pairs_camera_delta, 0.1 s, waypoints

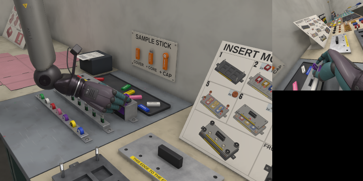R -39 23 838, 63 21 75, 69 30 -66, 13, tips 15 27 124, 15 67 126, 7 43 71, -10 41 63, -22 41 57. Base. Camera 447, 1 -91 -42

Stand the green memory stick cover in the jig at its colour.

position x=+1 y=-24 z=-10 rotation rx=-3.7 ry=-2.9 rz=-3.3 grip=+1 thumb thumb_x=+0 thumb_y=+0 thumb_z=+0 index index_x=+0 index_y=+0 index_z=+0 middle middle_x=+0 middle_y=+0 middle_z=+1 ring ring_x=+0 ring_y=+0 ring_z=+3 little little_x=+0 little_y=+0 little_z=+1 | base forward=+0 left=+0 turn_left=+0.0
